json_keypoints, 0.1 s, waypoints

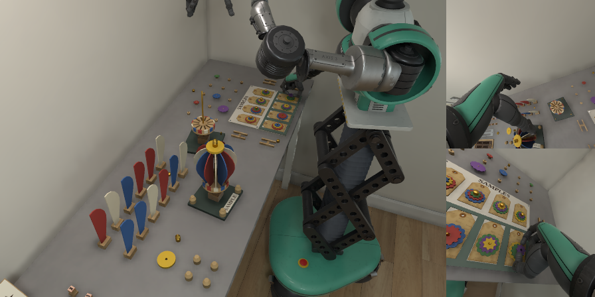R 196 -371 26, 0 4 -100, 85 -52 -2, 10, tips 17 29 107, 18 63 108, 7 45 63, -10 42 56, -22 42 51. L 499 -15 542, 0 0 -100, -100 0 0, 96, tips 15 12 123, 21 -106 124, 4 -106 125, -13 -107 122, -28 -104 102. Base. Camera 343 1046 975, 8 -73 -68, -99 -12 0
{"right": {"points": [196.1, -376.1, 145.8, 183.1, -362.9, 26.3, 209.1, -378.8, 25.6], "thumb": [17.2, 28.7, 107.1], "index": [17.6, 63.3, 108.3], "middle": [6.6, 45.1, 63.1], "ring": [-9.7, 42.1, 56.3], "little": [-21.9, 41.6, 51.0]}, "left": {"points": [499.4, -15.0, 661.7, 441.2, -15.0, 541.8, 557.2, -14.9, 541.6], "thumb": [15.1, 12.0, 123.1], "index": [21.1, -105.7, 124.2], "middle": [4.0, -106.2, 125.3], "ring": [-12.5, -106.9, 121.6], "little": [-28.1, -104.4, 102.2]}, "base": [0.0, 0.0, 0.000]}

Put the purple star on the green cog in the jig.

{"right": {"points": [196.8, -376.1, 138.7, 188.1, -365.7, 19.0, 205.1, -376.2, 18.5], "thumb": [17.2, 34.4, 104.2], "index": [18.7, 55.5, 104.8], "middle": [6.6, 45.2, 63.1], "ring": [-9.8, 42.2, 56.1], "little": [-21.6, 41.6, 50.9]}, "left": {"points": [498.8, -15.7, 662.2, 440.7, -15.7, 542.3, 556.7, -15.6, 542.2]}, "base": [0.2, -0.5, 0.000]}
